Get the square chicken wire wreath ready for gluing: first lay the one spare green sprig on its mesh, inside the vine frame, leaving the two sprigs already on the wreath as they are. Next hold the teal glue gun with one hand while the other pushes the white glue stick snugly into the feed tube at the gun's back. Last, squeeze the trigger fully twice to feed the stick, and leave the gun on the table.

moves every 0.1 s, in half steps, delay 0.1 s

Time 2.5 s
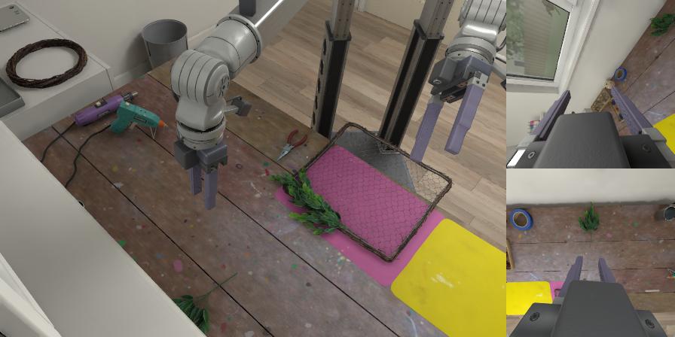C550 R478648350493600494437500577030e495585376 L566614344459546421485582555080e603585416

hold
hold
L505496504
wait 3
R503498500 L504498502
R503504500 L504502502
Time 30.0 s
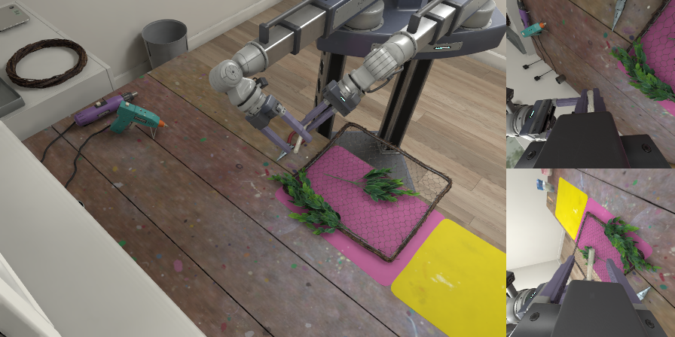C550 R529687418571566476437575522062e502645452 L530689433430569483571566475009e592645462

R489498458
R486498448
R470502460494498505500
R448510487485492514500
R424520512478482524500
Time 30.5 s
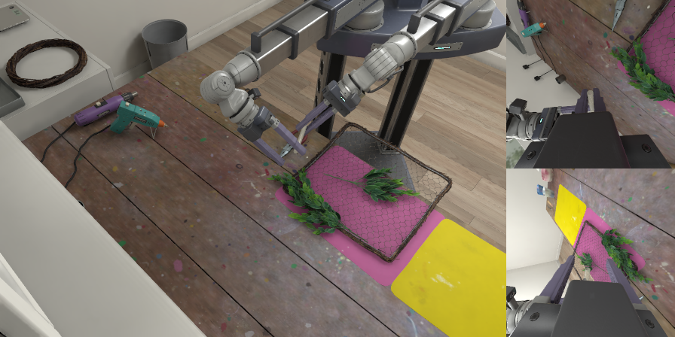C550 R523687408570567475435574518062e498645443 L530689433430569483571566475009e592645462

R401526524472476533500
R388530531470472537500
R384530539472468539500
R388528544476466538500
R386526548479464538500
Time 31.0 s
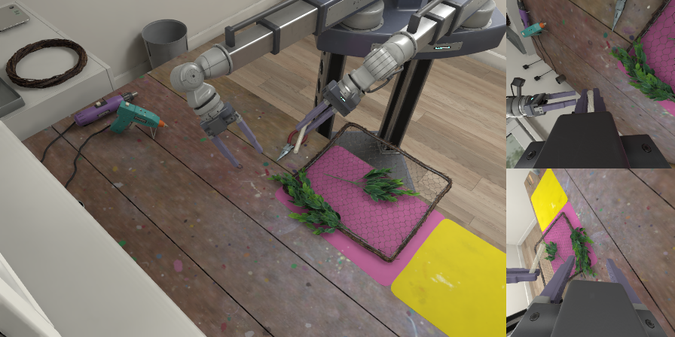C550 R495695416553580472415551483062e482645449 L530689433430569483571566475009e592645462

R390524553482462536500
R390522557486462535500
R394520562489462536500
R398518567491460534500
R400516570492460533500
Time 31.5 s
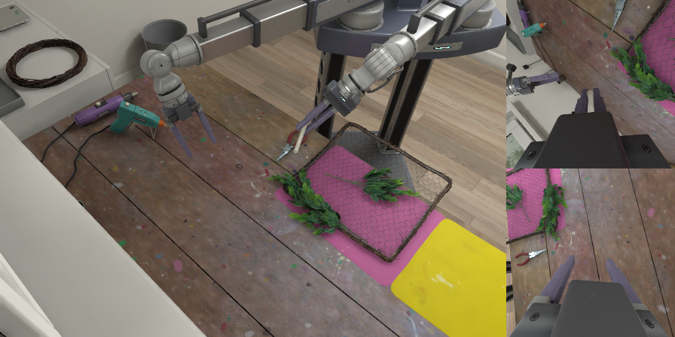C550 R464702432535590475417518447062e465645460 L530689433430569483571566475009e592645462

R401514574496458531500
R403512578499456528500
R407510582500456527500
R409508586503456528500
R413506588506456525500
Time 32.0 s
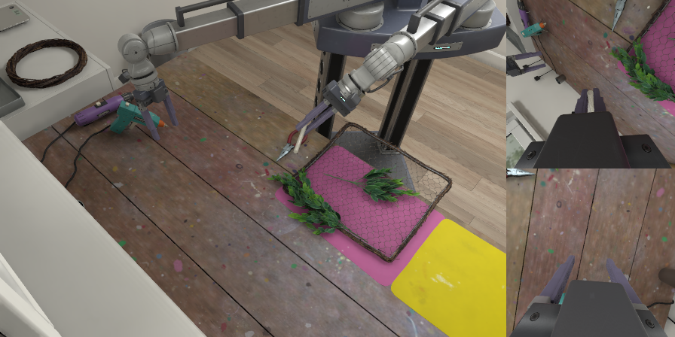C550 R437706453518597483443496418062e450645473 L530689433430569483571566475009e592645462

R415506594507456522500
R419504596508456521500
R427502592510458517500
R435500584511462514500
R450498567510468510500
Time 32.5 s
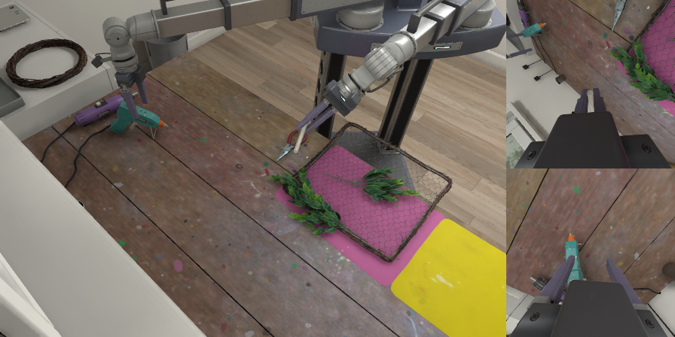C550 R415708478505600495481496402062e437645488 L530688434430570483571566475009e592645462

R467498550509476508500
R483498530505486506500
R494496515
hold
hold
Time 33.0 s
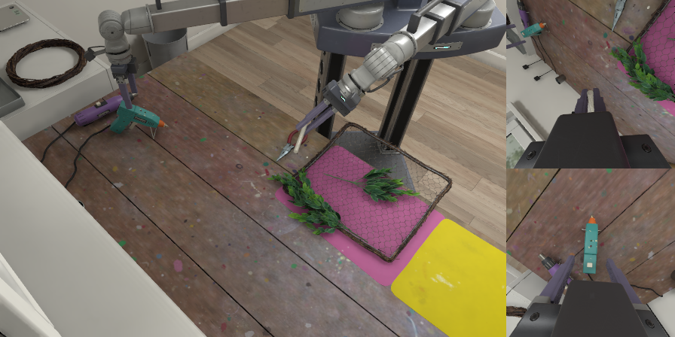C550 R408708488500600500496500400062e433645495 L531688434430570483571566475009e592645462

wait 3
L502498499
hold
L502498499
hold
hold
R506498501502496499500
R510498500502494499500
hold
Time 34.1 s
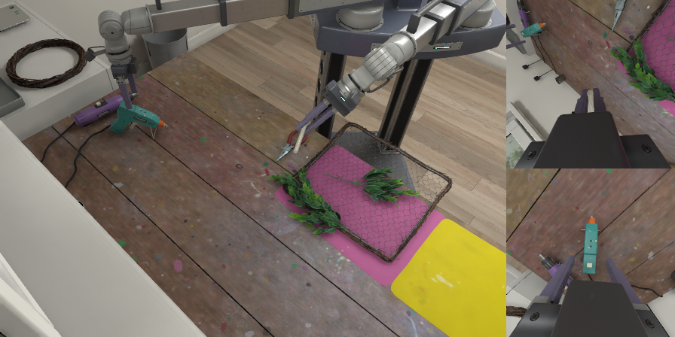C550 R409708488500600500497500400062e433645495 L530689433430570483572565475009e592645462

hold
hold
R503502500 L502502499
R503512500e498516501 L502514499e500516500
R501528502e498532501 L502528499e500532500
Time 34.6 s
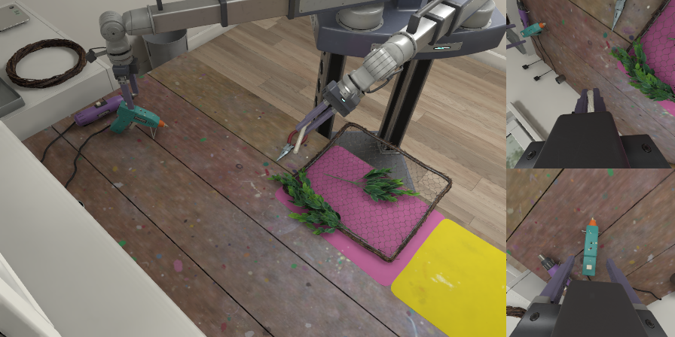C550 R410709488500600501498501400062e434645495 L530689433430570483571566475009e592645462

R500542500e498540501 L503542500e497540500
R502552499e498544501 L503554500e494544499
R502554499e498544501 L500554500e493544498
R502554499e498544501 L502550499e494544499
R502552499e498544501 L503548500e499544498
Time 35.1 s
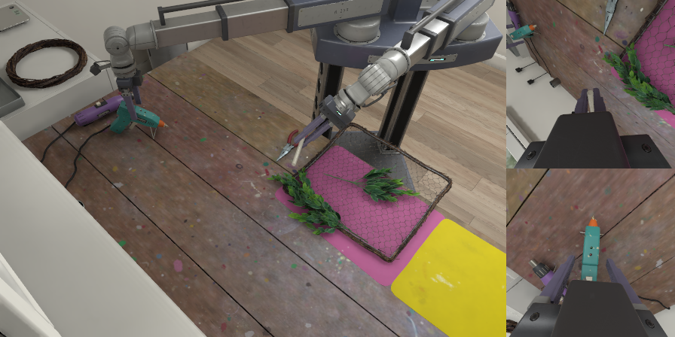C550 R409720488500600500498500400062e434656495 L530702433431571483572564476009e591656462

R503550500e498544501 L503546500e500544500
R503544500e498544501 L502540499e503544500
R503530500e498534501 L502526499e504534502
R502510499
hold
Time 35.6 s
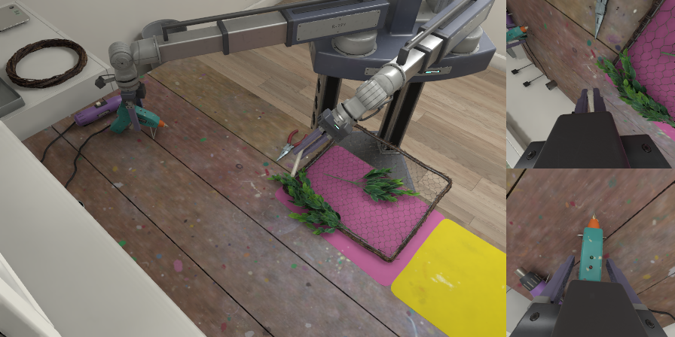C550 R409731488500600501498501400062e434668495 L530712433430570483571565475009e592668462

hold
hold
R501496502500500500460
R501496502500500500460
R502496499500500500460
R502496499
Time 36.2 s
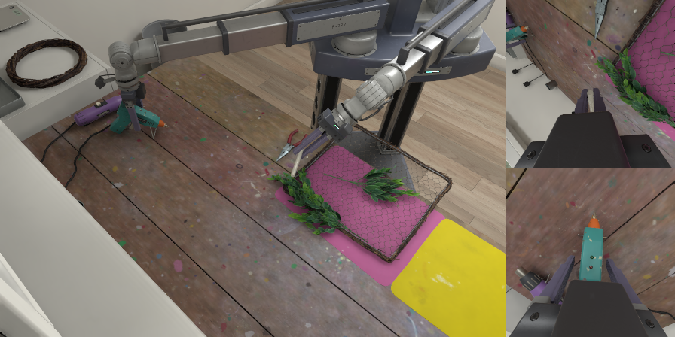C550 R409731488500600501498501400062e434668495 L530711433430570483571565475009e592668462

R502496499500500500460
R503496500500500500460
R503496500500500500460
hold
hold
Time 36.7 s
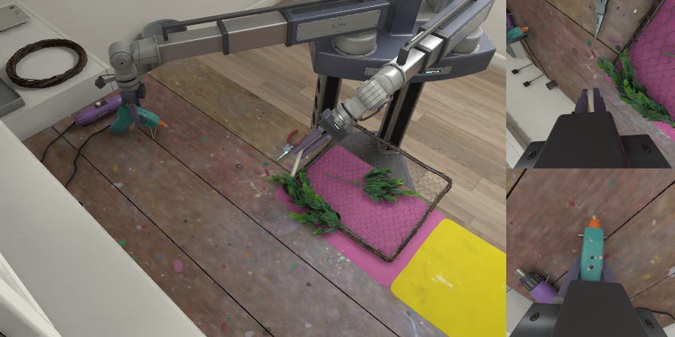C550 R410731488500600500498500400032e434668495 L530711433430570483571565475009e592668462

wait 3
R502496499
hold
hold
R502492499 L503494500
R502482499e500484500 L503482500e500484500
R503466500e500470500 L503466500e500470500
R503454500e501460502 L502456499e499460498
R503454500e501462502 L502458499e497462500
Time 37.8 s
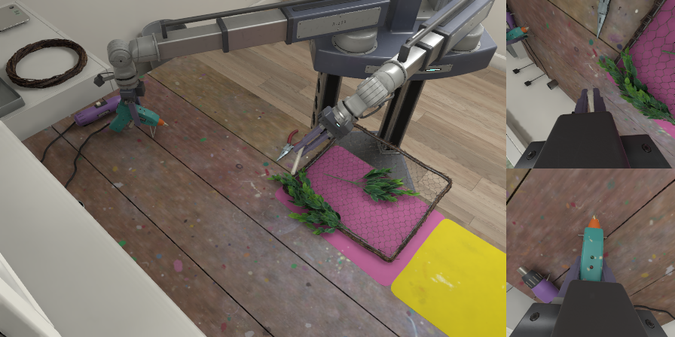C550 R410727488501600501498501400032e433664495 L530708433430569483571566475009e592664462

R500468500e498474501 L502472499e498474501
Le500492500
hold
hold
hold
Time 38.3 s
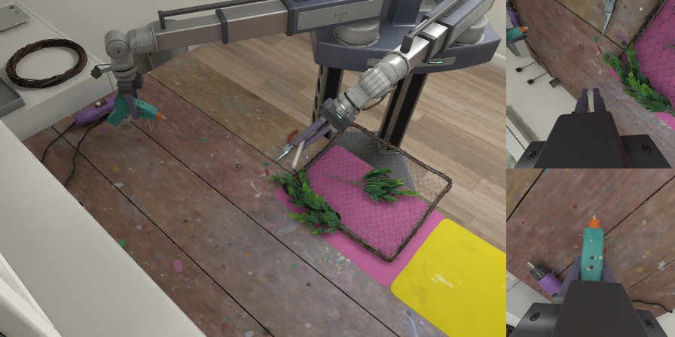C550 R409722488501600501498501400032e433659495 L530702433430570483572565476009e591659462

R514496505503514500500 L491496512500502503500
R526494511507530500500 L478494521500504503500
R542494516510544497500 L467494530500506503500
R553492518511552494500 L464494535502508503500
R562494516513558490500 L460494540502510503500
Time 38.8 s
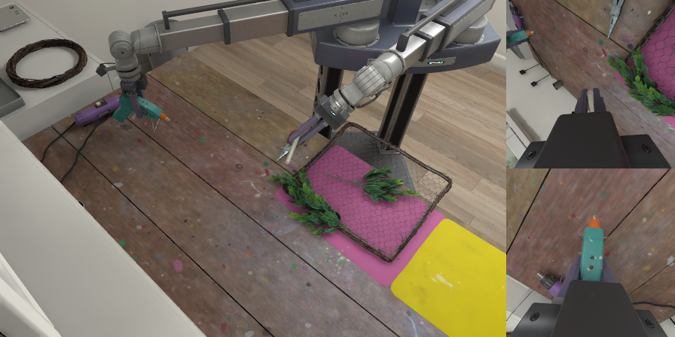C550 R414722489502600504479505402032e437659494 L526702437429569485570566474009e588659464

R570492513513560488500 L460492540501510504500
R575490504512560486500 L460492543501508504500
R578488494509558486500 L461492542502508503500
R581486484508558484500 L461492544502510503500
R580486477505558484500 L462492543501510504500
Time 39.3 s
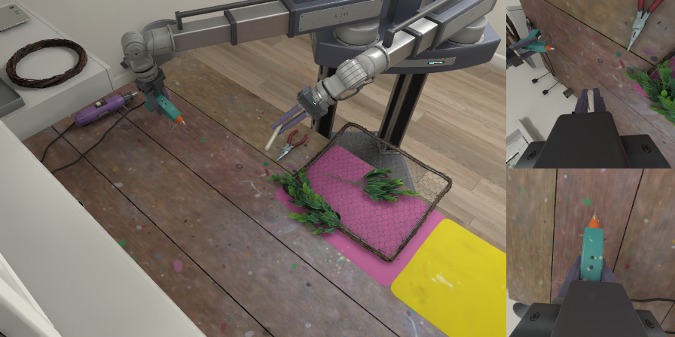C550 R432721491517598509434518427032e446659494 L514701448426567492566569469009e580659469

R577484470504558482500 L464492545501508504500
R577484462500558480500 L465494544502508503500
R572482453497558480500 L465494544502508503500
R566480445496556481500 L466492545502508503500
R559478436493556480500 L466492545501508504500
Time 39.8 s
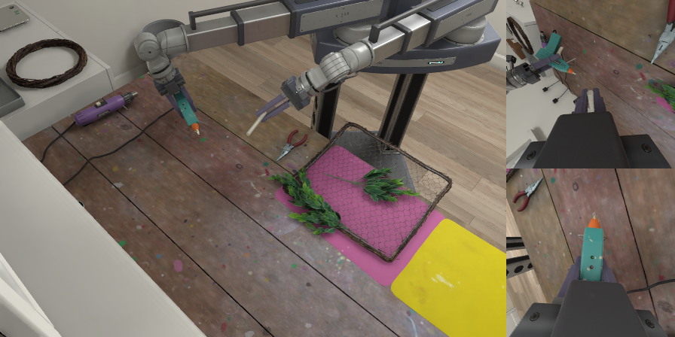C550 R453717482535593496410533469032e455659493 L504700460424565499562571465009e572659475

R553476430491556482500 L466492545501508504500
R544474425488556481500 L468492547502510503500
R534470422487556482500 L469494548502510503500
R521468422482556483500 L472492549502508503500
R512466419481556484500 L472492549502508503500
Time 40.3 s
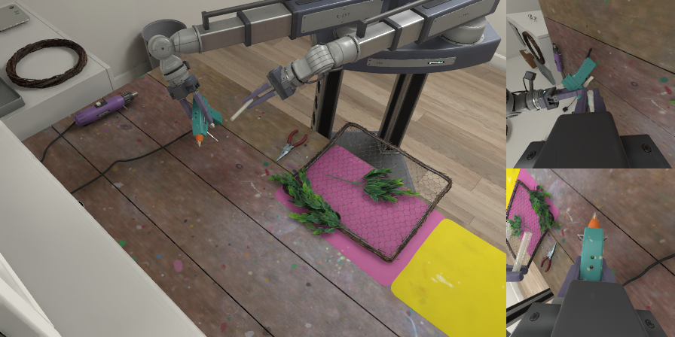C550 R466712463541585467413547512032e464659493 L494698473423563506557573461009e565659482

R500464420479554488500 L471494542502508503500
R488464424478552491500 L470494530502506503500
R481464434480548493500 L474494505
R478464447481542494500 L477496480
R478470461483534498500 L482498473
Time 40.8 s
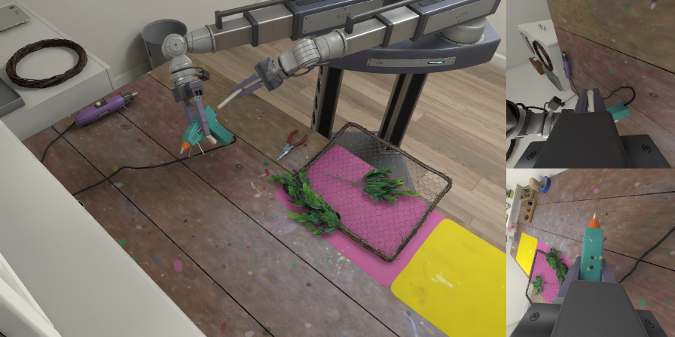C550 R465704443526572435432561540032e472659493 L486697482422562511553574459009e557659486

R481478474487524500500 L487498480
R490486487 L494498489
R496492495497504500500
hold
hold
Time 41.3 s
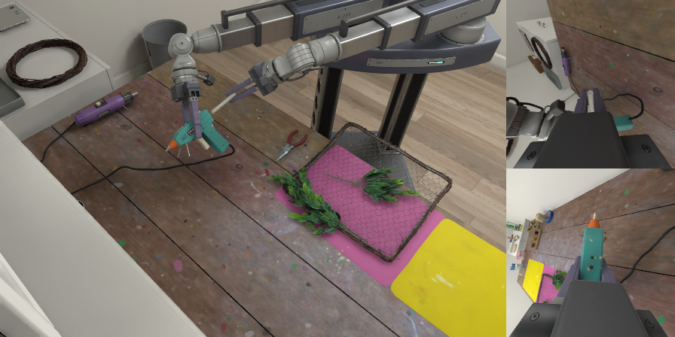C550 R461700437514565425441566546032e476659494 L483697477422562511553574459009e554659482

hold
hold
R503498500
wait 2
L501498492
L498496484
L495496484
L493496488
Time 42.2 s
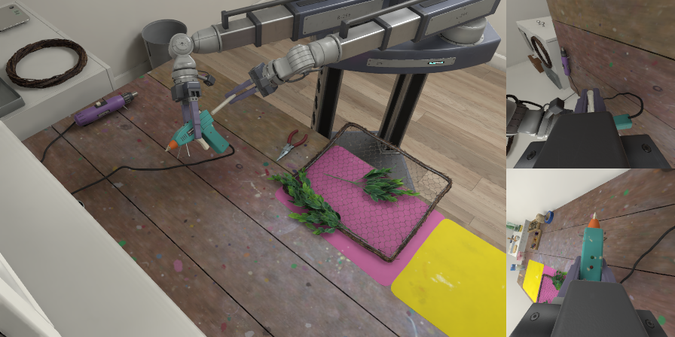C550 R461700437514565425441566546032e476659494 L482698476422561511553575460009e554659481

R503496500502500499500 L494496489
L494496489
L493496488
L492496486
L488496481
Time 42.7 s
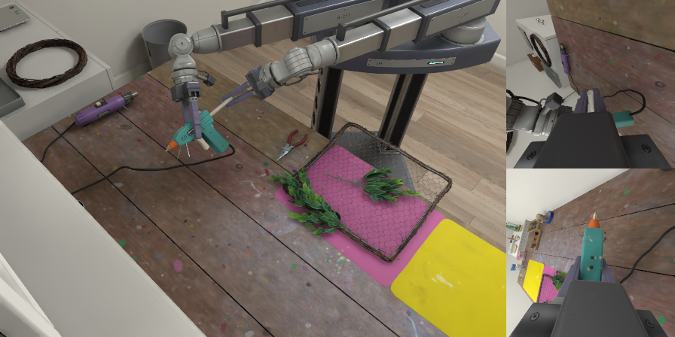C550 R461700437514565425441566546032e476659494 L480697473422561511553575459009e551659478

L486496478
L490496483498500501500
hold
hold
hold
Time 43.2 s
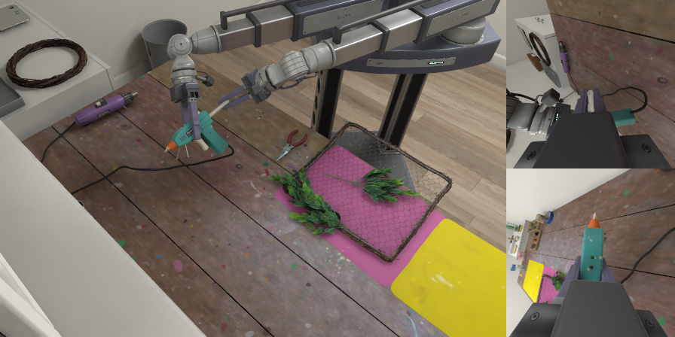C550 R460700437514565425441566546032e475659493 L478698470422562512553575459009e549659475

L490496483
L480496470
L475496464
R506496505 L474494465
L478494471
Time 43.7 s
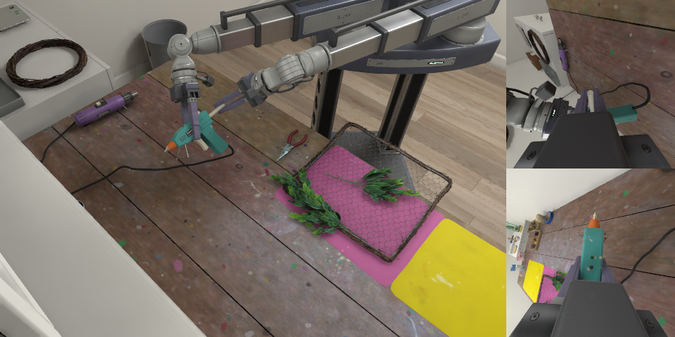C550 R460700437514565425441566546032e475659493 L474698465422562512553575459009e546659471

L486494478
L492494486
hold
hold
L500494497498498501521
L506494505
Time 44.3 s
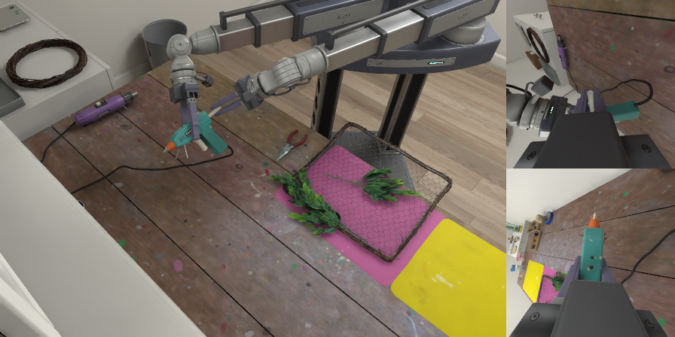C550 R460700436514565425441566546032e475659493 L473698463422562512553575459009e543659468

L506494505
hold
hold
L504494499501500502500
L518480491506500508500
